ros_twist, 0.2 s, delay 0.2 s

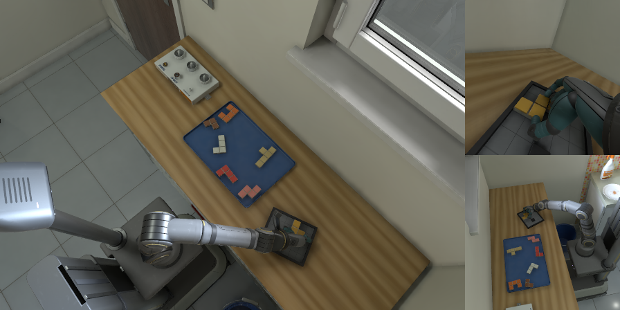R 464 -302 20, 44 18 -88, 38 -92 0, 28, tips 12 12 92, 13 69 92, 5 38 53. Base. Camera 195 -253 1119, 25 28 -93, 74 -67 0

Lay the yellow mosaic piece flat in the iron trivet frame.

twist: {linear: {x: 0.000, y: 0.002, z: -0.001}, angular: {x: 0.00, y: 0.00, z: 0.00}}
gripper: {position: 0.014}
thumb: {thumb_x: 0.000, thumb_y: 0.000, thumb_z: 0.000}
index: {index_x: 0.000, index_y: 0.000, index_z: 0.000}
middle: {middle_x: 0.000, middle_y: 0.000, middle_z: 0.000}
cmd_vel: {linear: {x: 0.000, y: 0.000}, angular: {z: 0.00}}
